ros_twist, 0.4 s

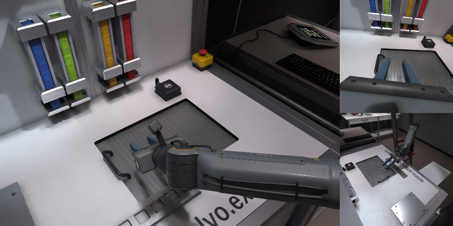R 422 -753 108, -11 -84 -53, -99 14 -1, 44. Camera 702 -242 728, -45 -60 -66, -80 60 0

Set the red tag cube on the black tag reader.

twist: {linear: {x: -0.069, y: 0.131, z: -0.032}, angular: {x: -0.02, y: 0.01, z: -0.70}}
gripper: {position: 0.044}
